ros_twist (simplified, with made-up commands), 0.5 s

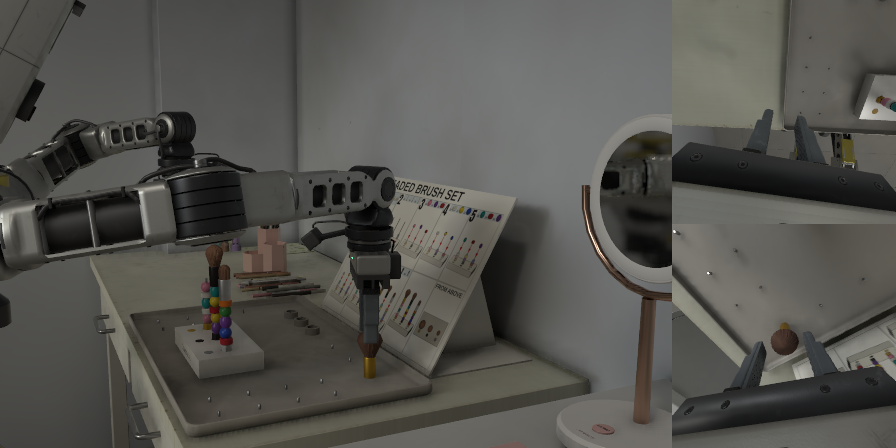R 581 -164 830, 0 0 -100, 24 97 0, 50. L 353 266 907, 0 0 -100, -7 -100 0, 30. Base. Camera 227 -1116 1147, 30 94 -16, 95 -30 0

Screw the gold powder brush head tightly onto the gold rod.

right_twist: {linear: {x: 0.003, y: 0.001, z: -0.087}, angular: {x: 0.00, y: -0.01, z: 0.00}}
right_gripper: {position: 0.050}
left_twist: {linear: {x: 0.000, y: 0.000, z: 0.000}, angular: {x: 0.00, y: 0.00, z: 0.00}}
left_gripper: {position: 0.030}
cmd_vel: {linear: {x: 0.000, y: 0.000}, angular: {z: 0.000}}
